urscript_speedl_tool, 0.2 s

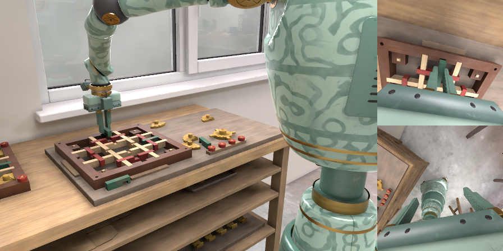R 539 133 1033, 0 100 0, 100 0 -2, 110. L -282 365 1021, -1 100 1, 78 0 62, 13. Base. Camera 438, 0 33 94, 100 1 0

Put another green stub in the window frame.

speedl(in_tool([0.000, 0.000, 0.000, 0.00, 0.00, 0.00]), a=5) # right
rq_move(0) # right
speedl(in_tool([-0.002, 0.000, 0.024, 0.00, 0.00, 0.00]), a=5) # left
rq_move(255) # left
set_base([0.000, 0.000, 0.00])
